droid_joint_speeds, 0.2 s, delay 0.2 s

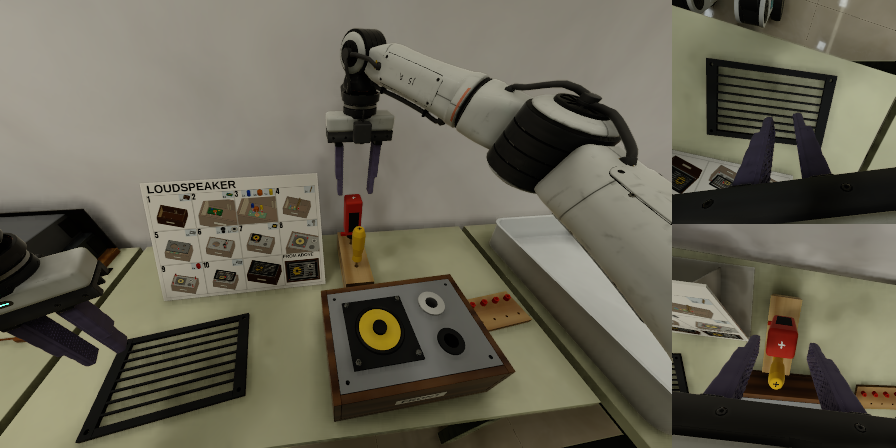R joints 102 12 -85 43 -87 104 37, 607 -152 1032, 0 0 -100, -9 -100 0, 61. L joints 115 70 -107 124 -79 91 -108, 360 299 950, 0 0 -100, -33 95 0, 24. Torso joints 328. Base. Camera 154 -16 1308, 76 -15 -63, -19 -98 0

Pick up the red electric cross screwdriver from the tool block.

[-0.27, 0.13, -0.07, 0.29, -0.08, -0.27, 0.13, 0.52, 0.00, 0.00, 0.00, 0.01, 0.00, 0.00, 0.00, 0.81, 0.000, 0.000, 0.000, 0.00]
